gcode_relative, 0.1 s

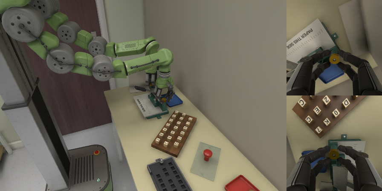R 625 -159 900, 0 0 -100, -100 -10 0, 20, tips 18 -18 147, 18 18 147, -18 18 147, -18 -18 147. L 607 25 901, 0 0 -100, 47 88 0, 20, tips 18 18 147, 18 -18 147, -18 -18 147, -18 18 146. Base. Camera 327 -963 1514, 18 81 -57, 97 -24 -4

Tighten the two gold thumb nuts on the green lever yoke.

T1 G91 G1 X0.0 Y0.0 Z0.0 A0.0 B0.0 C0.0 S13.4
T1 M100 (thumb) 0.0 2.5 0.0
T1 M100 (index) 0.0 -2.7 -0.1
T1 M100 (middle) 0.0 -2.7 0.0
T1 M100 (ring) 0.0 2.4 0.0
T2 G91 G1 X0.0 Y0.0 Z0.0 A0.0 B0.0 C0.0 S13.9
T2 M100 (thumb) 0.0 -2.5 0.0
T2 M100 (index) 0.0 2.4 0.0
T2 M100 (middle) 0.0 2.8 -0.1
T2 M100 (ring) 0.0 -2.7 0.0
